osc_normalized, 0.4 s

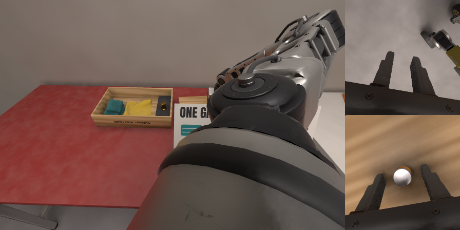R 153 -694 33, 11 -26 -96, -93 -37 0, 58. L 330 229 138, 0 0 -100, -81 -59 0, 28. Base. Head -62 44. Camera 79 -73 527, 34 -63 -69, -88 -47 0

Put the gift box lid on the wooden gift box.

[0.001, -0.001, 0.001, 0.012, 0.005, 0.000, 0.69, 0.000, 0.000, 0.000, 0.000, 0.000, 0.000, 0.49, 0.000, 0.000, 0.000, 0.000, 0.000]
